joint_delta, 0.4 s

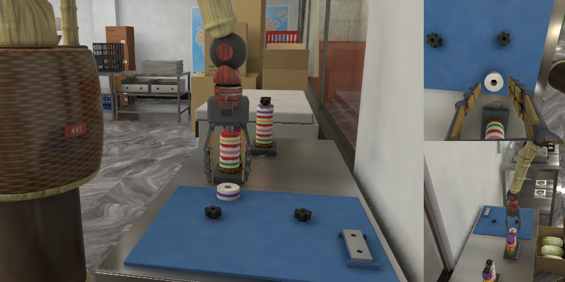R joints -19 33 46 84 1 17 -101, 518 172 67, 0 0 -100, -87 -49 0, 68. Torso joints 490. Base. Camera 935 -570 361, -51 82 -25, 85 53 0

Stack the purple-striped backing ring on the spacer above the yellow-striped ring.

R500514501490499494500500 B500500500
